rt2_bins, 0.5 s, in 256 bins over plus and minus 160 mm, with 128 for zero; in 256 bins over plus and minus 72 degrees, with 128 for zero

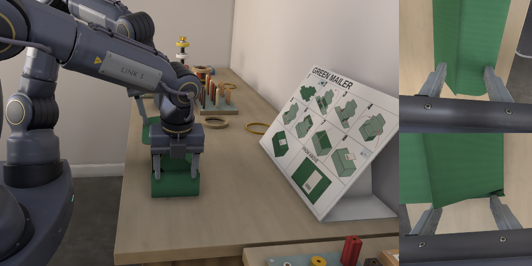R 452 -103 74, 0 22 -98, 100 -1 0, 70. L 416 50 153, 22 0 -98, -97 1 -22, 55. Base. Camera 395 -753 445, 15 91 -39, 99 -15 4

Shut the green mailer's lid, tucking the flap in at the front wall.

0 128 128 128 128 128 128 93 133 129 101 128 128 128 127 128 128 128
